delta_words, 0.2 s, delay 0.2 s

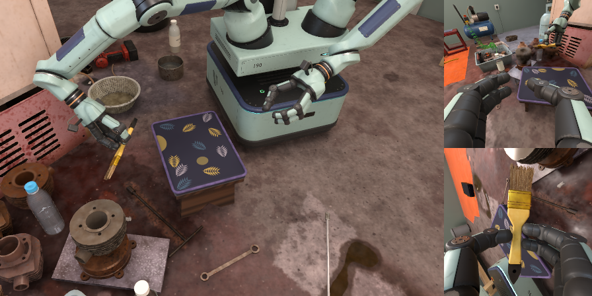R -276 788 751, 66 72 -23, -59 68 43, 15, tips 0 -21 158, 15 17 159, -15 17 159. L 186 668 791, -76 43 -49, -53 5 85, 31, tips 0 29 175, 15 -24 177, -15 -24 177. Camera 1090, 3 73 69, 100 -4 0

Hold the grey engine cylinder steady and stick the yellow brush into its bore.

R right 47 up 31 near 16 tipaway 4 cw 14 tipright 9 close 15t500510494i500491496m500490495 L left 71 up 10 near 3 tipaway 3 ccw 4 tipleft 4 open 5t500501502i500496500m500496500
